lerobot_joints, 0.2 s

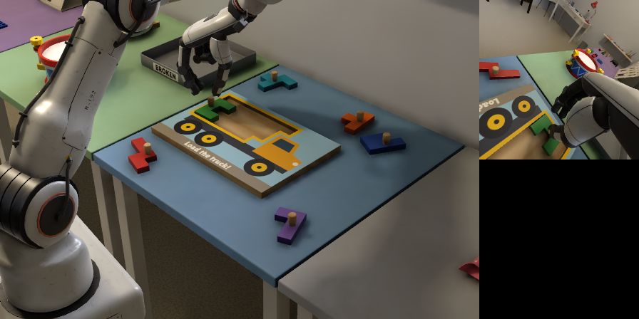R joints -17 37 72 4 102 -146, 583 291 81, -1 0 -100, -55 83 1, 25, tips 22 43 177, 33 90 178, 8 89 178, -14 57 93, -30 55 85. Torso joints 328. Base. Camera -196 -945 870, 47 68 -56, 81 -59 -2
{"j1.pos": -17.1, "j2.pos": 36.7, "j3.pos": 72.2, "j4.pos": 4.0, "j5.pos": 102.2, "j6.pos": -145.9, "grip.pos": 18, "thumb_x.pos": 21.6, "thumb_y.pos": 43.2, "thumb_z.pos": 177.1, "index_x.pos": 33.4, "index_y.pos": 89.8, "index_z.pos": 177.5, "middle_x.pos": 8.4, "middle_y.pos": 89.1, "middle_z.pos": 177.6, "ring_x.pos": -13.7, "ring_y.pos": 56.9, "ring_z.pos": 93.5, "little_x.pos": -30.3, "little_y.pos": 55.4, "little_z.pos": 84.9, "t1.pos": 327.7, "forward.pos": 0.0, "left.pos": 0.0, "turn_left.pos": 0.0}

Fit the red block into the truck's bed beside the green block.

{"j1.pos": -16.5, "j2.pos": 29.7, "j3.pos": 82.9, "j4.pos": 9.6, "j5.pos": 93.3, "j6.pos": -139.8, "grip.pos": 18, "thumb_x.pos": 21.0, "thumb_y.pos": 44.2, "thumb_z.pos": 176.3, "index_x.pos": 33.6, "index_y.pos": 90.4, "index_z.pos": 177.6, "middle_x.pos": 8.4, "middle_y.pos": 89.0, "middle_z.pos": 177.6, "ring_x.pos": -13.7, "ring_y.pos": 56.9, "ring_z.pos": 93.2, "little_x.pos": -30.2, "little_y.pos": 55.7, "little_z.pos": 84.4, "t1.pos": 327.7, "forward.pos": 0.0, "left.pos": 0.0, "turn_left.pos": 0.0}
